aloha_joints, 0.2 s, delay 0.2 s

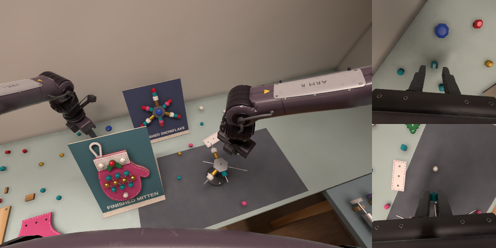R joints 99 29 -124 110 -67 -15 30, 442 -161 917, 19 -17 -97, -66 -75 0, 15. L joints 85 47 -123 62 -55 13 -104, 537 424 843, 0 0 -100, -56 -83 0, 32. Torso joints 808. Base. Head 2 54. Camera 130 4 1509, 58 2 -82, 3 -100 0
[1.492, 0.822, -2.155, 1.083, -0.959, 0.233, -1.818, 0.29, 1.724, 0.509, -2.158, 1.924, -1.174, -0.268, 0.530, 0.14, 0.808, 0.000, 0.000, 0.000, 0.028, 0.949]

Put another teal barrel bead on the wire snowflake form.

[1.449, 0.797, -2.156, 1.042, -0.926, 0.241, -1.826, 0.29, 1.723, 0.502, -2.153, 1.933, -1.181, -0.270, 0.546, 0.00, 0.808, 0.000, 0.000, 0.000, 0.027, 0.949]
